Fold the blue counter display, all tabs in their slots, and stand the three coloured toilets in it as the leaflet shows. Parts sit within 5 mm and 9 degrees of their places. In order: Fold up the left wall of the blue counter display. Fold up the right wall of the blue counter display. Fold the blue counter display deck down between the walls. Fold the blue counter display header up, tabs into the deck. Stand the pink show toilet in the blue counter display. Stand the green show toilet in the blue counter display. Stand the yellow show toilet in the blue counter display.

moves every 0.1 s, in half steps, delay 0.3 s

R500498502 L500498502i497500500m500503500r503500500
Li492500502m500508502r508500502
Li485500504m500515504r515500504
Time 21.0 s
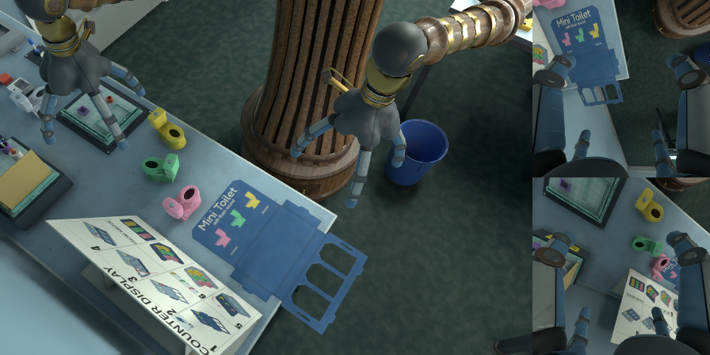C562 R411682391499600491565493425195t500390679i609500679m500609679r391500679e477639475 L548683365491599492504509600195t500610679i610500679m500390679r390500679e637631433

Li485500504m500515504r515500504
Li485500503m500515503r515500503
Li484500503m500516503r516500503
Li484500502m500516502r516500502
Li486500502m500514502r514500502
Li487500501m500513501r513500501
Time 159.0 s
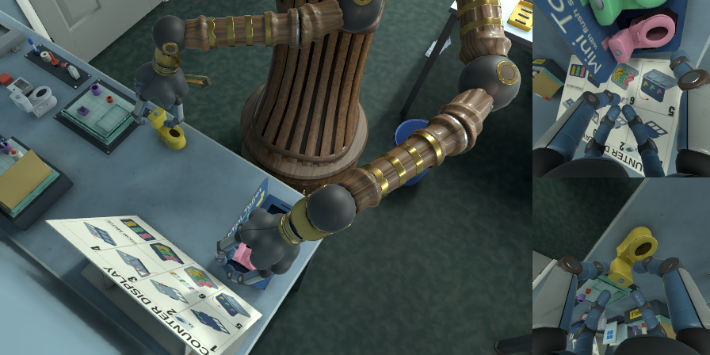C562 R430728426468595499440479422058t500462679i539500679m500540679r461500679e555653446 L492707316436576490577564497111t500616677i515500679m500485679r485500679e618649388

Rt500505498i494500497m500492497r506500497 L600478521e582504523
R499502502t500514493i484500491m500480490r516500491 L601478519e578504526
Rt500519489i476500486m500471484r524500486 L601478519e575502529
Rt500517491i483500490m499474486r517500490 L601480517e570504532
Ri488500494r516500492 L600484506e561502530
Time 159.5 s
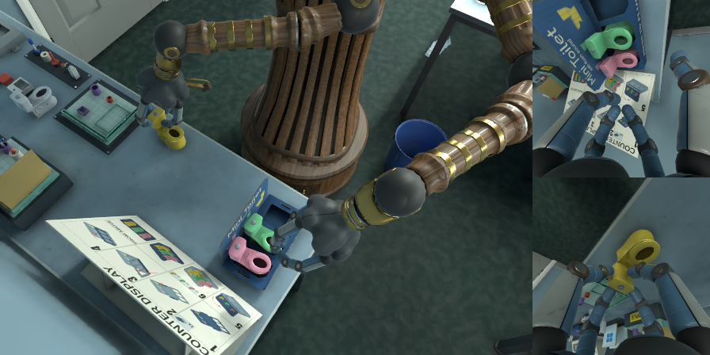C562 R430730426468595499440479422044t500469679i521500675m501534679r475500676e555654446 L523701321436576490577564497111t500616677i515500679m500485679r485500679e645650395

R499496502t500519490i487500492m498473485r518500490 L599488494e550500527
R499480502t500520490i485501492m498471485r519500490 L601494482e541500523
R499462502 L593498475e529500518
R499454502t500520489i485501491m498471484r519501489 L558498484
R499458502e500472490
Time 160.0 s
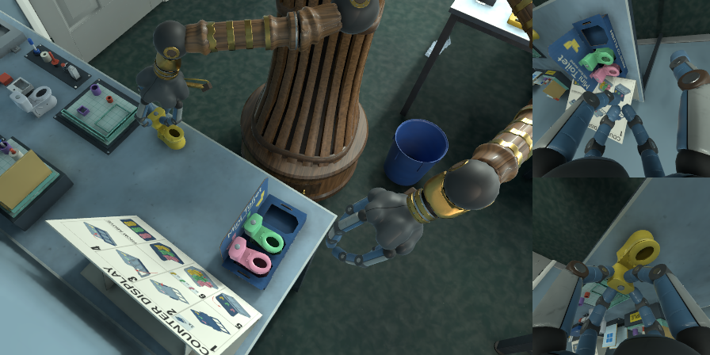C562 R430727426469595499441479422043t500470679i520500674m501533679r476499676e554653446 L551698319436576491577564497111t500616677i515500679m500485679r485500679e663650404

R497474503m498471485
Ri485500491
Rt500521489i484500491m498470484
hold
L501498504
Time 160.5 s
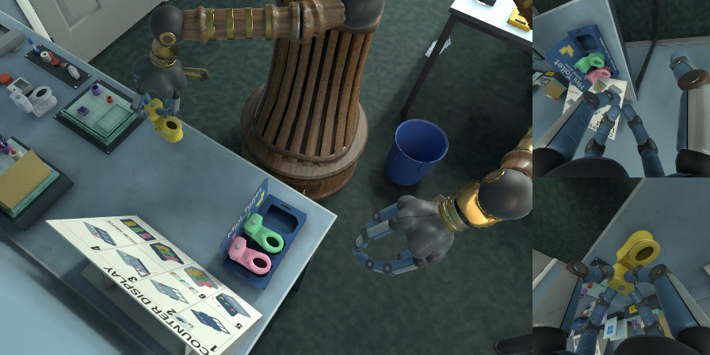C562 R430720426469595499440479422043t500470678i520500674m501533679r476500676e555648444 L555698317436576491577564497111t500616677i515500679m500485679r485500679e666650406

hold
Ri506500500m497470484r494500500
hold
Ri506500500m498470484r486500505
Ri506500499m500470484r486500505
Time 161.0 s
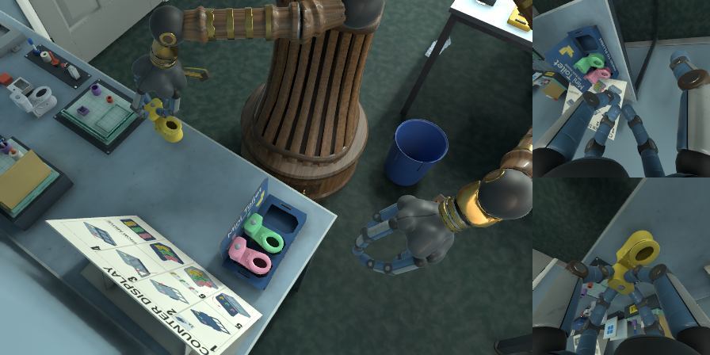C562 R430720426468595499441479422043t500470678i520500674m501533678r476500676e555648444 L556698318436576491577564497111t500616677i515500679m500485679r485500679e666650406

Ri506500499m502470484r486500505
Ri506500499r485500504
Ri506500499r485500503
Ri506500499r485500503
Ri506500499r485500502
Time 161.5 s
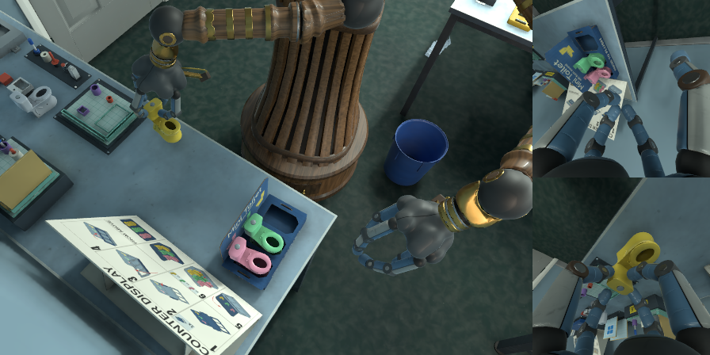C562 R430720426468595499441479422043t500470678i530500673m499533678r454499682e555648444 L556698318436576491577564497111t500616677i515500679m500485679r485500679e666650406

Ri506500499r485500502
hold
hold
R531480476
R561460448500498498500
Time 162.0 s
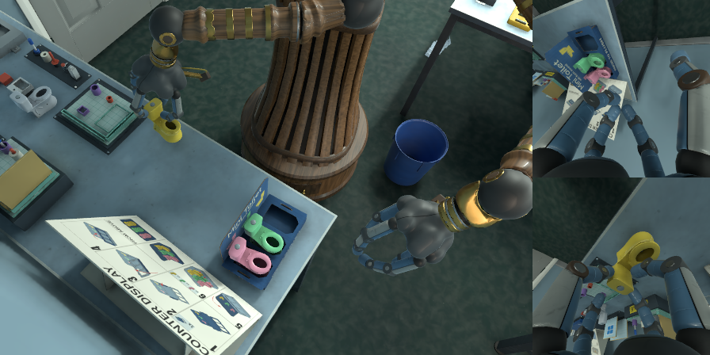C562 R430720426468595499440479422043t500470678i537500671m499533678r435499685e555648444 L556698318436576491577564497111t500616677i515500679m500485679r485500679e666650406

R574452439500496498500
R574454439500496500500e543462525
R572454439500496500500e538458522
R570454440500496498500
R568454440
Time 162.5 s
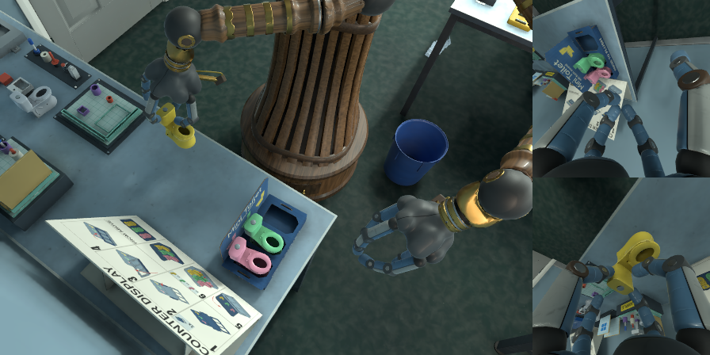C562 R445711413469595498442479421043t500470678i538500671m499533678r433499685e565640449 L556698318436576491577564497111t500616677i515500679m500485679r485500679e666650406

R570454440501498498500
R572454439501496498500e519464512
R570454442500496498500
R572454441500496498500
R570456440500496498500
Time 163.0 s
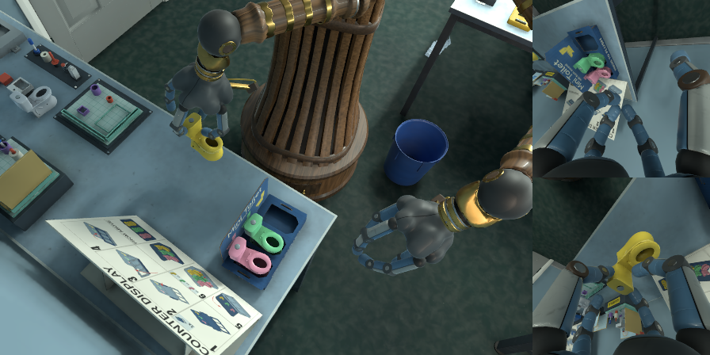C562 R467697394470595498444481419043t500470678i538500671m499533678r433499685e573631455 L556698318436576491577564497111t500616677i515500679m500485679r485500679e666650406

R570460440e504472501
R572464439500496498500e501470498
R576474438e500486498
R575486436500496498500e494496493
R575498436499496496500e491494490
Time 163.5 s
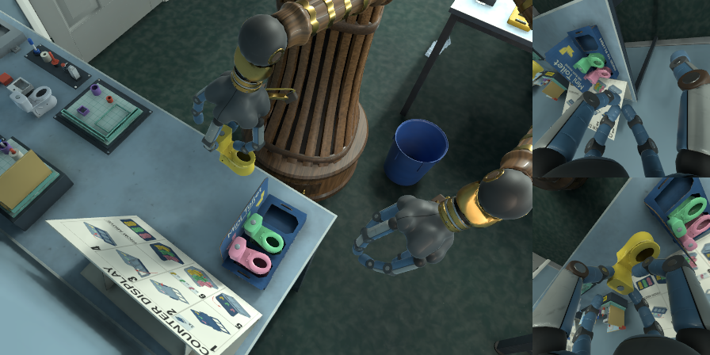C562 R485687378471596498446482418043t500470678i538500671m499533678r433499685e576623457 L556698318436576491577564497111t500616677i515500679m500485679r485500679e666650406

R574512439499496496500e486502483
R556542451e487518489
R538572468498498499500
R522592482
R512598491498498499500e484554492
